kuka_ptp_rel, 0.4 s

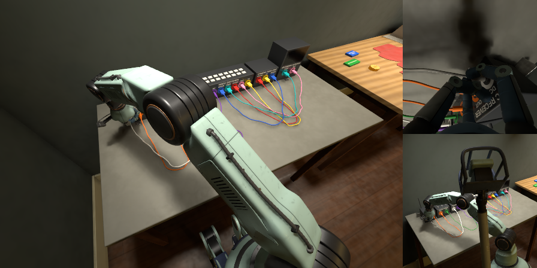R joints -26 43 60 -16 54 39, 623 275 41, 27 -2 -96, 96 -8 28, 14, tips 0 29 102, 8 -3 129, -8 -1 129. Torso joints 166. Base. Camera 48 180 589, 56 -25 -79, -41 -91 0

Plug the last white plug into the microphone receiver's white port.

PTP_REL {A1 -0.20, A2 -1.11, A3 2.73, A4 -1.95, A5 -3.36, A6 1.84}
GRIP(0.0)
